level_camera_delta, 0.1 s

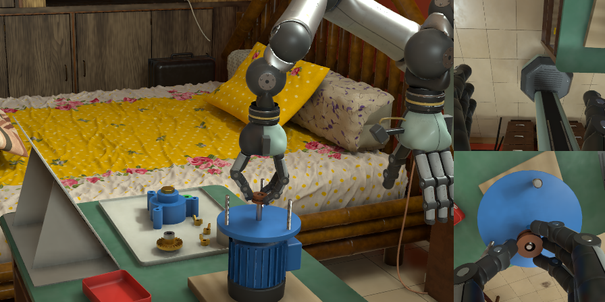R 79 538 1391, -1 100 1, 100 1 7, 25, tips 0 -22 144, 23 10 145, 0 21 148, -23 10 145. L 316 442 1147, 0 100 0, -37 0 93, 126, tips 0 76 145, 23 -74 147, 0 -74 147, -23 -74 147. Base. Camera 781, 1 31 95, 100 -2 0

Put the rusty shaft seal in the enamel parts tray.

R500475499500500500485t500501501i500502501m500490497r500502501 L500500500 B500500500
